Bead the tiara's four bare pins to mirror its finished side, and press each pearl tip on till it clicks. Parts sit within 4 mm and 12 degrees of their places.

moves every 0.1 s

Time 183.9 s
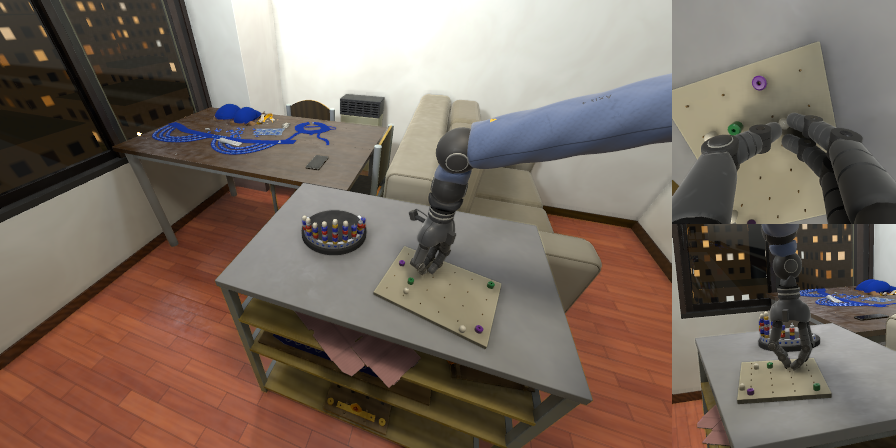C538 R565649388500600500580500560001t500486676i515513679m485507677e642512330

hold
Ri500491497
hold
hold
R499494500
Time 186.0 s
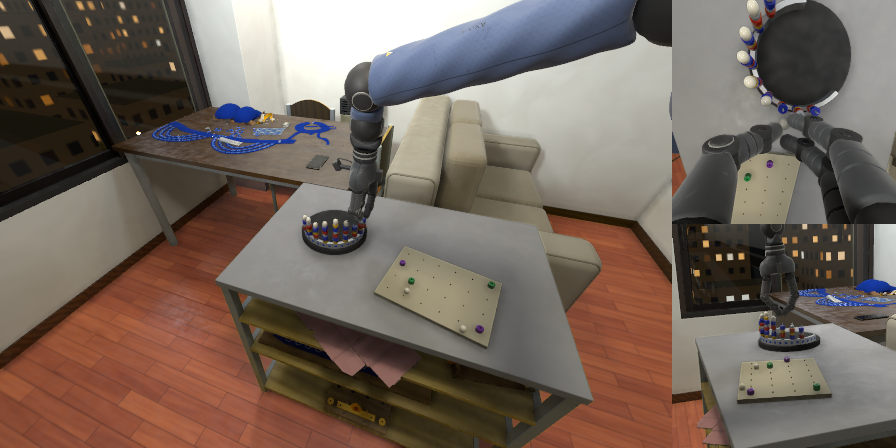C538 R519622416500600507544493590000t500487676i515513679m485506676e598496346

R497501501
Rt500505498i500490496
hold
R499499499501500500500
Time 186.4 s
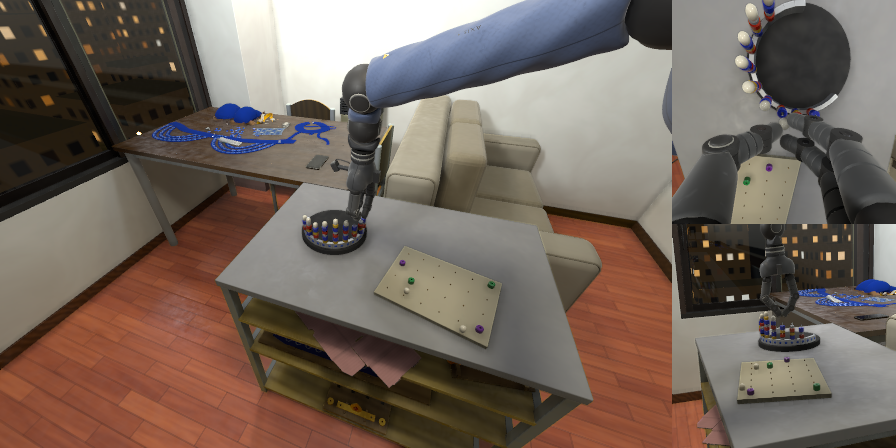C538 R518622416500600508544493589000t500487676i515513679m485506676e598496346

hold
hold
hold
R497504499
R496509500
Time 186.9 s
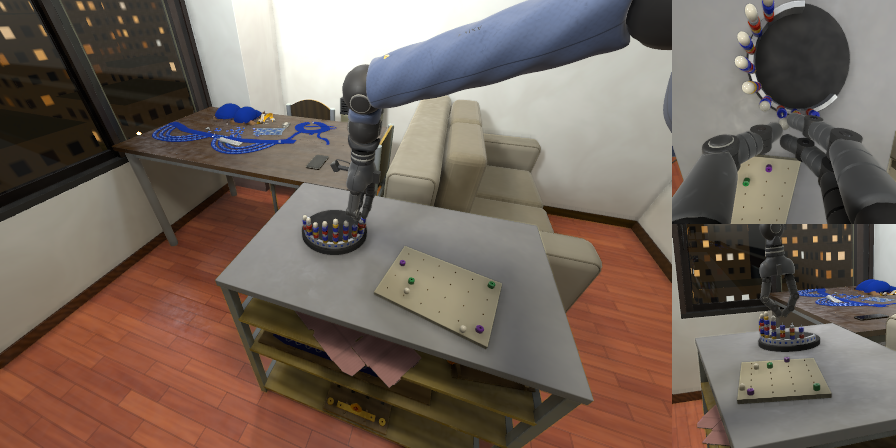C538 R518623416500600509544492589000t500487676i515513679m485506676e598496346

R497512500
R498509500
R499506499
R499503499500500500500
